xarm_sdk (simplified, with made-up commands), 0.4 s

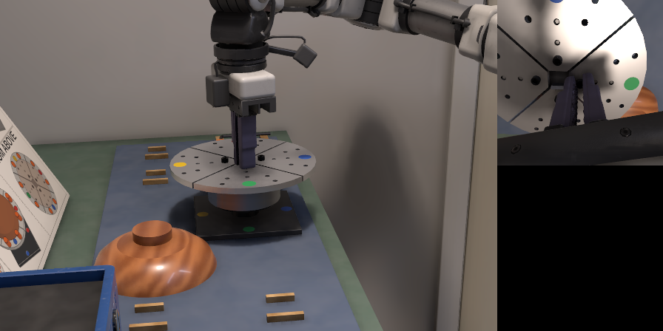R 656 20 109, 0 1 -100, -43 90 1, 8. Camera 589 959 446, 6 -94 -35, -100 -6 -3
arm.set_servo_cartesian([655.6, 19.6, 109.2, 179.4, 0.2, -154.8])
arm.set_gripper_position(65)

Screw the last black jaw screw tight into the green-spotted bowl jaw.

arm.set_servo_cartesian([656.3, 19.1, 110.2, 179.8, 0.1, -209.9])
arm.set_gripper_position(3)
